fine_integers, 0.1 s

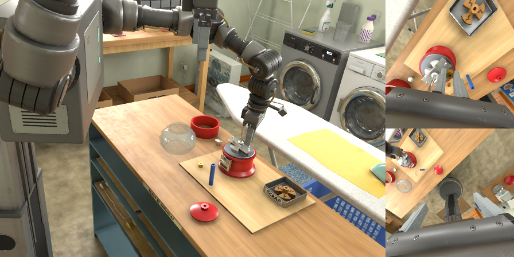R 379 -77 579, 0 0 -100, 0 -100 0, 110. L 622 219 167, -5 2 -100, -49 -87 0, 17. Base. Camera 283 -896 828, 11 87 -49, 99 -7 8
37934,-7720,57920,31415,-13,0,11000,62202,21877,16708,-30277,7920,812,1698,0,0,0

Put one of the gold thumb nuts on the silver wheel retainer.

37932,-7734,57914,31416,-10,-2,11000,62910,22610,16688,-30487,7128,819,1225,-9,1,2
